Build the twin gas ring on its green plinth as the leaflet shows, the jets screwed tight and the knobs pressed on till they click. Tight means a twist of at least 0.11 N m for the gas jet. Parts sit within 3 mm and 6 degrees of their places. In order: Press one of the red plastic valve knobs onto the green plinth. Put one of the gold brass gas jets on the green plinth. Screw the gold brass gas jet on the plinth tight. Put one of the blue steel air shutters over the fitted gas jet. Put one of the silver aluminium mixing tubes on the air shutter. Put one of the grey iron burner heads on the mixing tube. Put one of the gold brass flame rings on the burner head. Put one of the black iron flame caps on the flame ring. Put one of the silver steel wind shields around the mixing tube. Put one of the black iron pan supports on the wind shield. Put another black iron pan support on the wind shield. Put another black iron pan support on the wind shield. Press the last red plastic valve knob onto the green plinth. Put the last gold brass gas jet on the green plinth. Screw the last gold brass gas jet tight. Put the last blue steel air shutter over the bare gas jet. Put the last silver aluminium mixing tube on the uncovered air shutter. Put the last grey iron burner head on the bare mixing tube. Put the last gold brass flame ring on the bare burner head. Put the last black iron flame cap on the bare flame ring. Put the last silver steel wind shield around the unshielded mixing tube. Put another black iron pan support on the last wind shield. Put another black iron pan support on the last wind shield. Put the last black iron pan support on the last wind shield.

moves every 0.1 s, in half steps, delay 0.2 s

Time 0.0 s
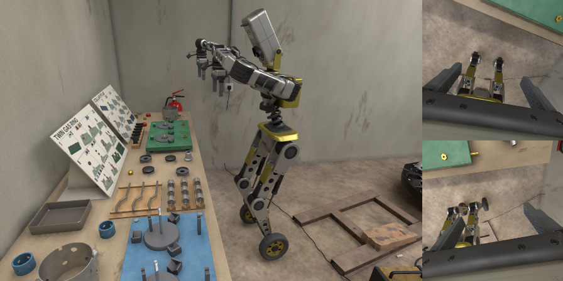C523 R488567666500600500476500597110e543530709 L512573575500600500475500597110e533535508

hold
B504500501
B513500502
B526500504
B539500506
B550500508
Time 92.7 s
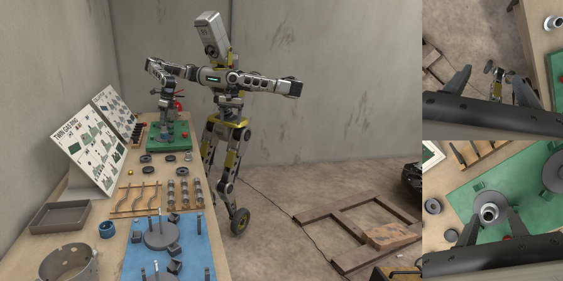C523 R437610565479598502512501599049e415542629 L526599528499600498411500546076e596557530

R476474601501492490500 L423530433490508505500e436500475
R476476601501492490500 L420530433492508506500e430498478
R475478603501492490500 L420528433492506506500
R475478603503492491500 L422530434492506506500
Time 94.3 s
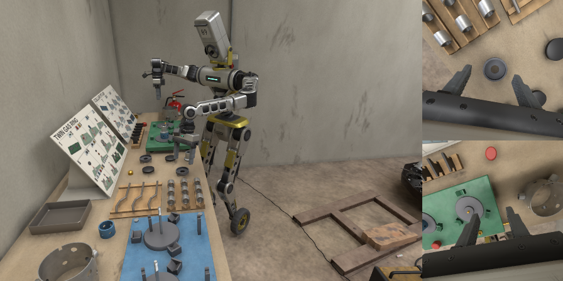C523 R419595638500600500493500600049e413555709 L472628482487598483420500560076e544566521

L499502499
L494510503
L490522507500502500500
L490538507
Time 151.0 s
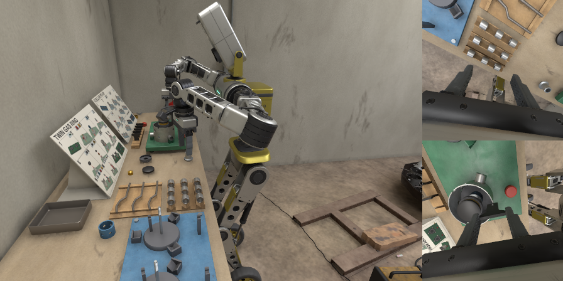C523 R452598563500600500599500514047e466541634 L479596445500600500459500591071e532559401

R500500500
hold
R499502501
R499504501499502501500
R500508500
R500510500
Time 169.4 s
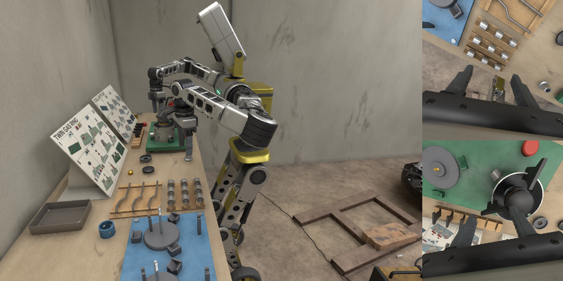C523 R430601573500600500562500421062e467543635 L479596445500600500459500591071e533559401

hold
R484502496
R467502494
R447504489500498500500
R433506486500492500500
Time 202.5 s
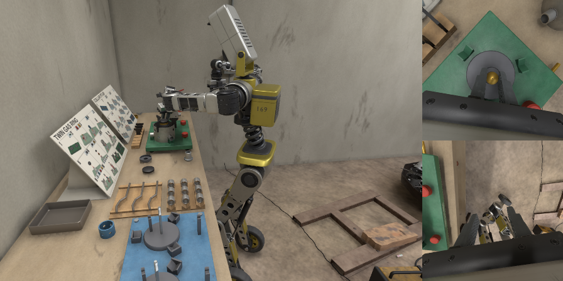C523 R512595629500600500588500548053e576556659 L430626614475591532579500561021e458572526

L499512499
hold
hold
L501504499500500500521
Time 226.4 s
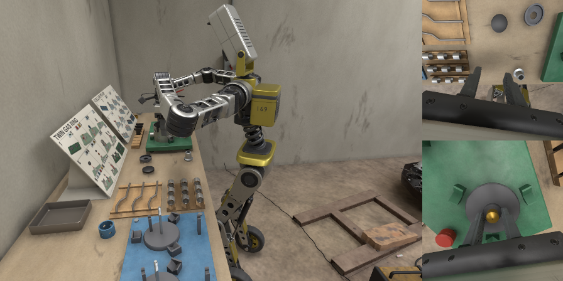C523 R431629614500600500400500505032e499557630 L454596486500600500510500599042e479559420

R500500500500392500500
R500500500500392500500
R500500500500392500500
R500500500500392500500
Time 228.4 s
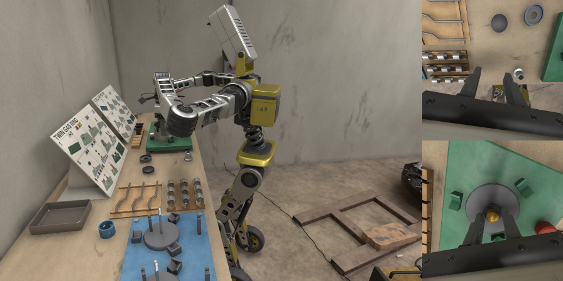C523 R431629614500600500569500572032e500562631 L454596486500600500510500599042e479559420

R500502500500424500500
R500502500500454500500
R500502500500478500500
hold
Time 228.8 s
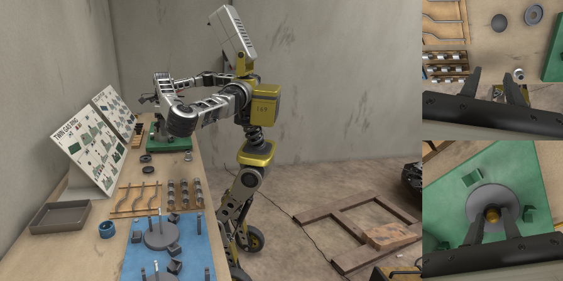C523 R431629614500600500506500600032e500563631 L454596486500600500510500599042e479559420

hold
hold
R500498500500500500467
hold
R500500500
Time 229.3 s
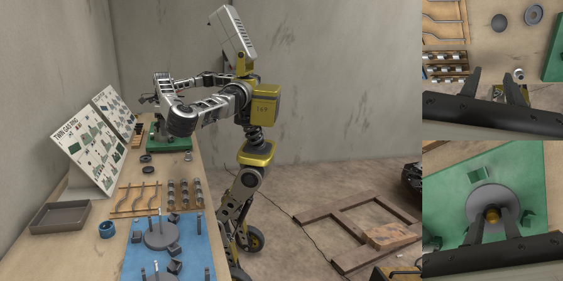C523 R431630614500600500496500600032e500563631 L454596486500600500510500599042e479559420

hold
R500500500500524500500e499490499
R500500500500564500500
R500500500500594500500
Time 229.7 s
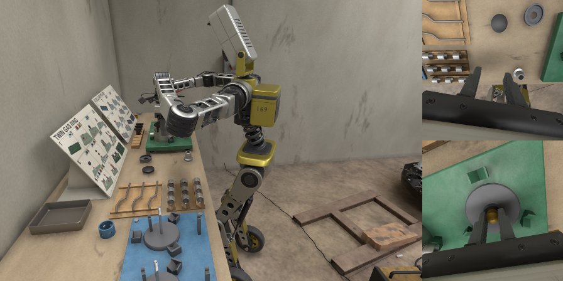C523 R431630614500600500496500600020e500563631 L454596486500600500510500599042e479559420

R500500500500602500500
R500500500500604500500
R500500500500604500500
R500500500500604500500
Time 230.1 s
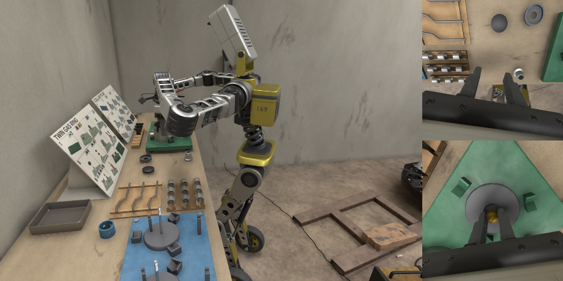C523 R431630614500600500553500585020e500562631 L454596486500600500510500599042e479559420

R500500500500604500500
R500500500500604500500
R500500500500604500500
R500500500500604500500
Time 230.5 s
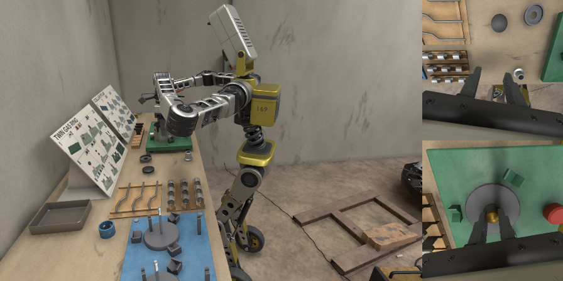C523 R431630614500600500597500524020e500561631 L454596486500600500510500599042e479559420

R500500500500604500500
R500500500500604500500e499490499 Le500502500
R500500500500606500500
R500498500500606500500
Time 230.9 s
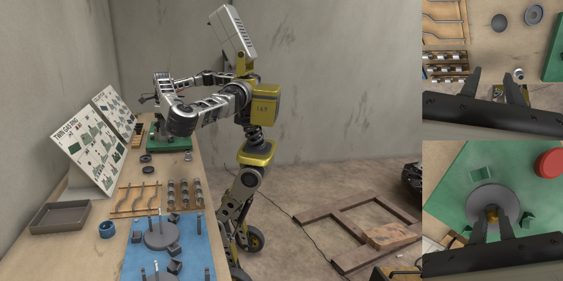C523 R431630614500600500587500450020e500561631 L454596486500600500510500599042e479559420

R500498500500606500500
R500500500500606500500
R499500501500606500500
R499500501500590500500
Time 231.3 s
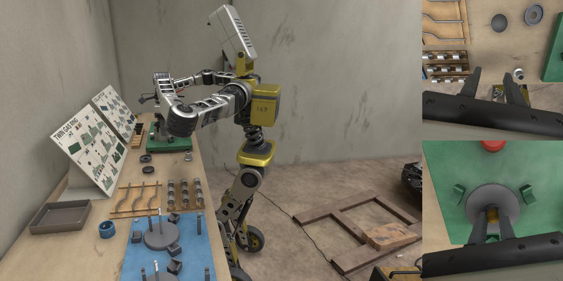C523 R431630614500600500537500407021e500560631 L454596486500600500510500599042e479559420

R500500500500562500500
R501500501500534500500
R500500500500514500500
hold
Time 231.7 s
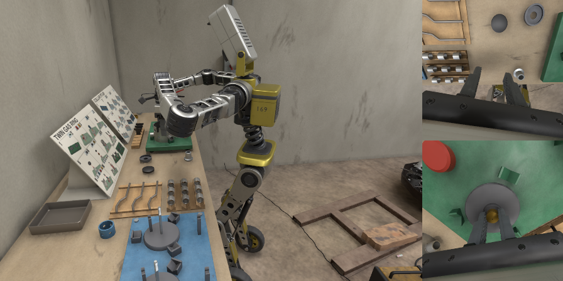C523 R431630614500600500470500405021e500559631 L454596486500600500510500599042e479559420

hold
R500500500500502500515
R499500501500502500512
hold
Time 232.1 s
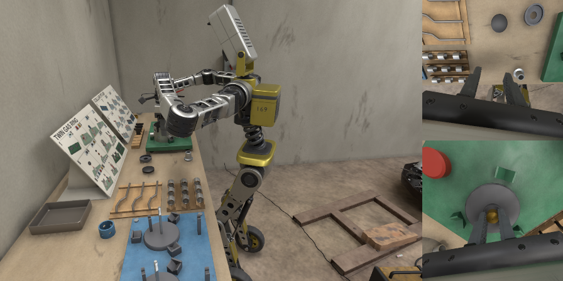C523 R431630614500600500460500408020e500559631 L454596486500600500510500599042e479559420

hold
R501500499
hold
hold
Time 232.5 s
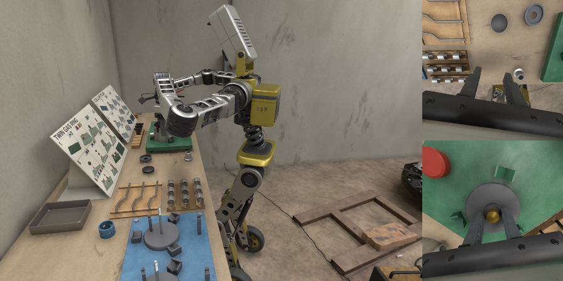C523 R431630614500600500460500409032e500559631 L454596486500600500510500599042e479559420

hold
R500484500 L494504486500496500521
R504466501500498500500 L488508469500490500500
R521450504500494500500 L482514447501478501500
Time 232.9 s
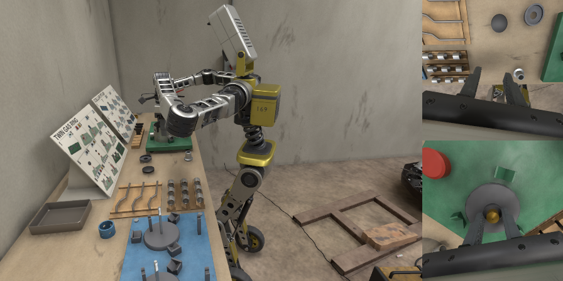C523 R431630614500600500460500409032e500559631 L454596486500600500510500599042e479559420

R543442507500490500500 L477518434500464503500
R568442515500482500500e558450555 L473518427499452504500
R588448517500474500500e572458563 L471518426499444504500
R600456520501468499500e581470563 L471520423497440506500
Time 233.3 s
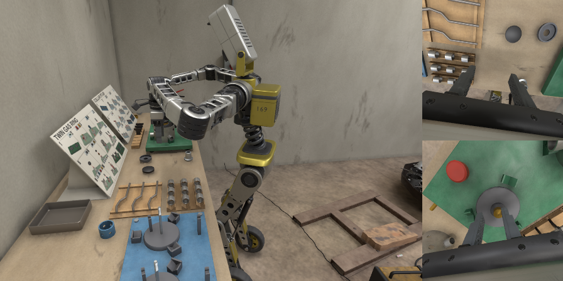C523 R438618615500600500465500406032e504553635 L450599474498600500490500599063e488559416

R604460521501466499500e586476557 L471520423497438506500e542504488
R604462521500466497500 L472520422497438506500
R605464520499466499500 L470518422496440504500
R607464521499466499500 L471520423494440503500
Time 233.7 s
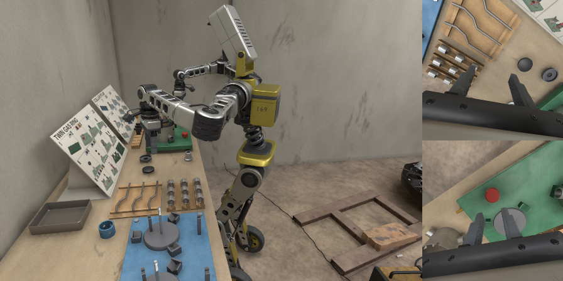C523 R459609619499600501488501401032e521546649 L443603457496600497447500585063e499559412

R605464523500466497500 L471520423494440506500
R604464521500466497500 L472520422494440506500
R605466520500466497500 L474518420494440503500
R604470521500468497500 L474518423494440503500
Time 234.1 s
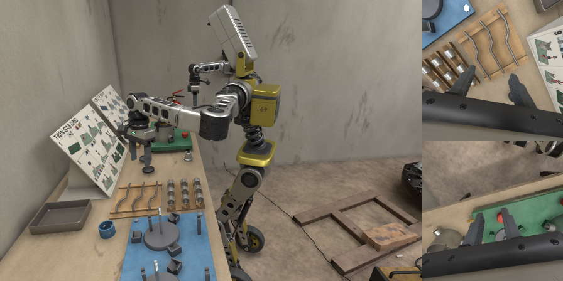C523 R481601623499600500513501401032e542545657 L437607440495600492415500553063e503559411

R600474520500470497500 L472520424493440502500
R588482517499476499500 L474522423494440500500
R573492514499482499500 L474522423494440500500
R551502510500488497500 L474522426494442500500
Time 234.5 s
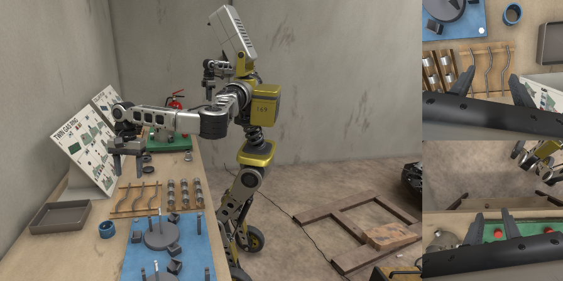C523 R503595628499600500535501406032e564550660 L431612423499599486401500511063e502558411

R531510508 L474524426493442499500
R514510505 L475528427493442499500
R504504501 L477530431494446500500
L480532440496456499500
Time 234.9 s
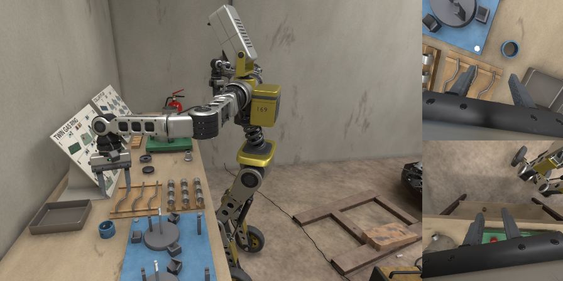C523 R512595630500600500541500409032e576555659 L426617407507598483406501467063e495559413

L483534451496468499500
L486532468497482500500
L491526483499492501500
L497514494
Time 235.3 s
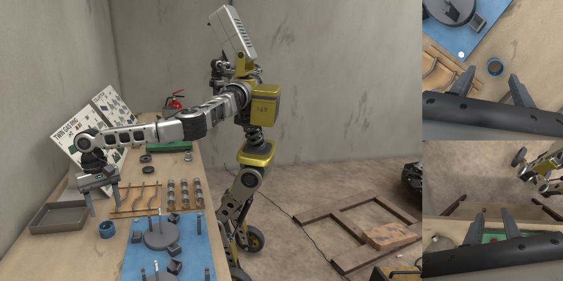C523 R513595630500600500541500409032e576556659 L422624395513598483420500440063e486562416

L499506499500500500500
hold
hold
L499512501
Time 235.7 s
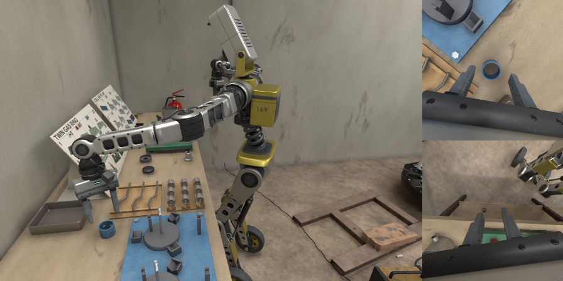C523 R513595630500600500541500409032e576556659 L421627393513598484421500438063e484563417

L500524500
L500538500
L500544500
L500542500
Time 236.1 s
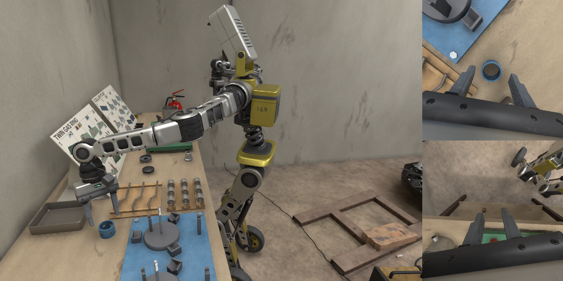C523 R513596630500600500541500409032e576556659 L421630393513598484421500438063e484563418

L499534501
L500524500
L500516500
L500510500
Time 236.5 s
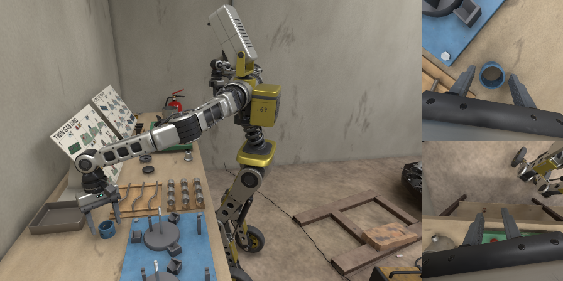C523 R513595630500600500541500409032e576556659 L421639394513598484421500438063e482565419

hold
hold
L500500500500500500460
L500500500500500500460
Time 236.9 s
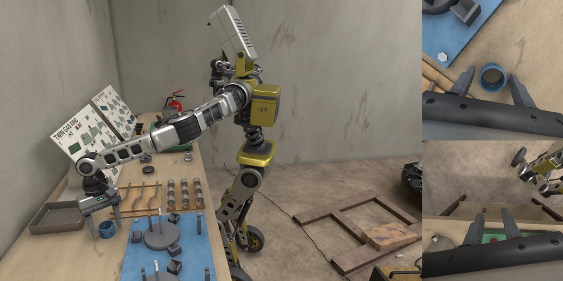C523 R513595630500600500541500409032e576556659 L421640393513598484421500438063e481566419

L500500500500500500460
L500500500500500500490
L500500500500500500490
L500500500500500500490
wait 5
L500484500
L500466500
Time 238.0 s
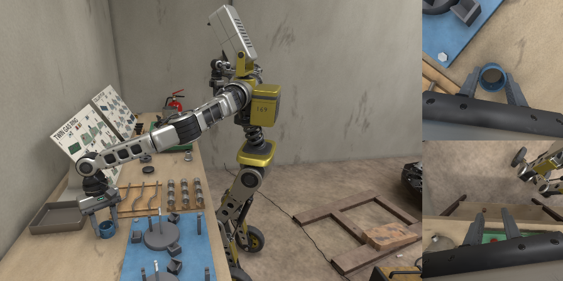C523 R513595630500600500541500409032e576556659 L421640393513598484421500438044e481566419

L502442504500504500500
L503424514500510500500
L507414534500520500500
L514416555500532500500
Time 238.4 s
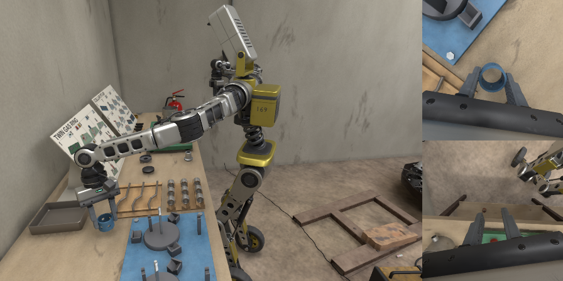C523 R512595629500600500541500409032e576556659 L421631394512598483420500440044e483564418

L519428573500540500500
L519442587501546499500
L521456597501548499500
L524464603501550499500
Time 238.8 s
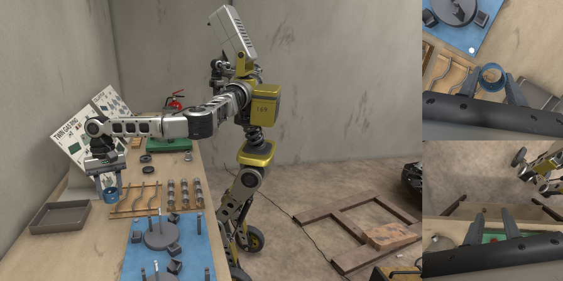C523 R513595630500600500541500409032e576556659 L424615407507598480408499462044e492560414

L525472604501550499500
L524476605501550499500
L523478607501550499500
L524478608501550499500
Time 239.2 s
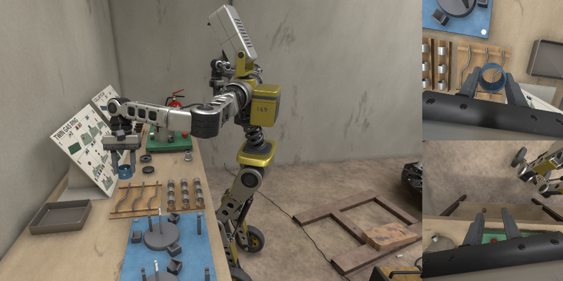C523 R513595630500600500541500409032e576556659 L430607428500598479400499498044e496558413

L524478608501548499500
L524480608501548499500
L524480608501550499500
L524478608501550499500
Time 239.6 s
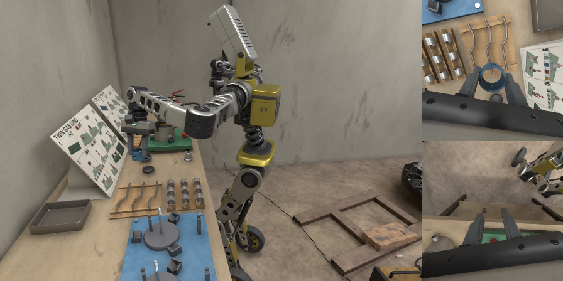C523 R513595630500600500541500409032e576556659 L435602451493598480406500533044e493558414

L524478608500550500500
Re501500499 L526478607500550500500e430506542
L526478607501548499500e425500550
L526476607501548499500e420498562
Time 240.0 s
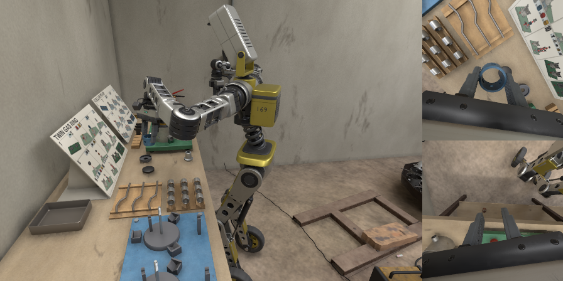C523 R513595630500600500541500409032e576556659 L439598471487598483422500562044e481561419

Re500502500 L526480607500550497500e424492569
L526480607500548500500e431474573
L526482607500546500500e440454575
L525486601501542499500e452446573
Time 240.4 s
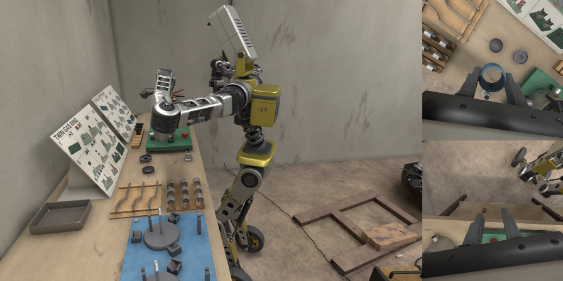C523 R513596630500600500541500409032e576556659 L445593494482598489449500586044e465561432

L521494586501530499500e464456567
L516500570503518500500e472474559
L511508549503510500500
L506514528
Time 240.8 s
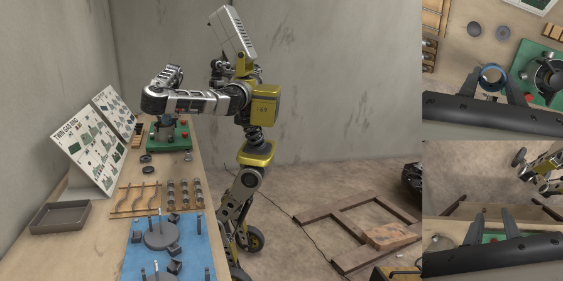C523 R513596630500600500541500409032e576556659 L451591517480598495478501598044e454551448

L503510511500502500500
L502504504
hold
hold
